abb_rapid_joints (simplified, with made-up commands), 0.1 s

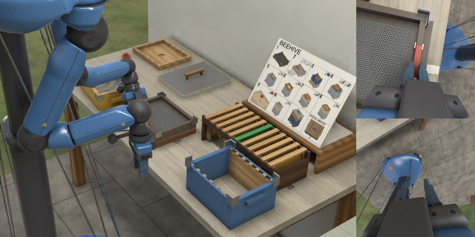R joints 5 -36 139 0 -103 -5, 214 -227 238, 0 0 -100, 1 -100 0, 40. L joints 35 -1 79 25 -88 -114, 376 309 75, 10 -44 -89, -97 -23 0, 13. Torso joints 818. Base. Camera -199 -1628 1381, 30 78 -54, 94 -35 1
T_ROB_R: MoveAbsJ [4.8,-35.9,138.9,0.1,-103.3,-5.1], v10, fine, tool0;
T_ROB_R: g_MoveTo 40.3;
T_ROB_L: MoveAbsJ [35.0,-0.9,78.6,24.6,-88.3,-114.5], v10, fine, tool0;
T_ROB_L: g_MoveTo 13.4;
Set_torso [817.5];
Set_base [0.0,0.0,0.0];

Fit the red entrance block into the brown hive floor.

T_ROB_L: MoveAbsJ [33.9,-1.4,79.2,23.2,-87.2,-113.4], v60, fine, tool0;
T_ROB_L: g_MoveTo 0.0;
Set_base [0.1,0.0,0.0];
